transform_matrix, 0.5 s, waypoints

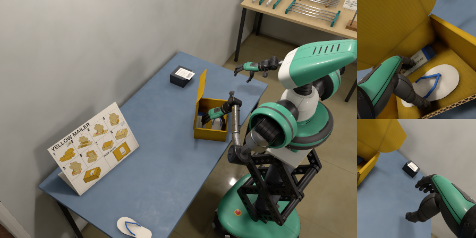R 482 -288 153, 31 13 -94, 87 35 34, 73, tips 15 3 124, 21 91 125, 4 90 125, -13 91 122, -27 92 108. L 436 32 28, -1 0 -100, -82 -57 1, 96, tips 18 15 121, 21 -106 124, 4 -107 125, -12 -107 122, -28 -105 102. Base. Camera -290 1103 1462, 46 -49 -74, -72 -69 0
right matrix: -0.375 0.872 0.315 0.482 0.927 0.352 0.131 -0.288 0.003 0.341 -0.940 0.153; gripper: 0.073; thumb: 0.015 0.003 0.124; index: 0.021 0.091 0.125; middle: 0.004 0.090 0.125; ring: -0.013 0.091 0.122; little: -0.027 0.092 0.108
left matrix: 0.570 -0.822 -0.007 0.436 -0.822 -0.570 -0.003 0.032 -0.001 0.008 -1.000 0.028; gripper: 0.096; thumb: 0.018 0.015 0.121; index: 0.021 -0.106 0.124; middle: 0.004 -0.107 0.125; ring: -0.012 -0.107 0.122; little: -0.028 -0.105 0.102
base: 0.000 0.000 0.000

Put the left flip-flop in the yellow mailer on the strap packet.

right thumb: 0.015 0.002 0.124; index: 0.021 0.090 0.125; ring: -0.012 0.090 0.122
left matrix: 0.570 -0.822 0.005 0.444 -0.822 -0.570 -0.003 0.043 0.006 -0.003 -1.000 0.081; thumb: 0.015 0.012 0.123; index: 0.021 -0.106 0.125; little: -0.028 -0.104 0.102
